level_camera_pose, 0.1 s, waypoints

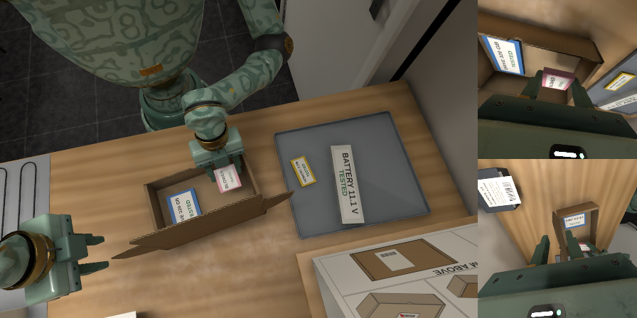R -273 509 13, 17 98 7, -33 -1 95, 33. L -74 684 207, 10 94 -31, 94 1 33, 54. Base. Camera 1578, -6 94 33, 100 6 0
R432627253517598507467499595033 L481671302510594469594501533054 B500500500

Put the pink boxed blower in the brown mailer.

R432627253517598507467499594033 L482677302511594468594501534048
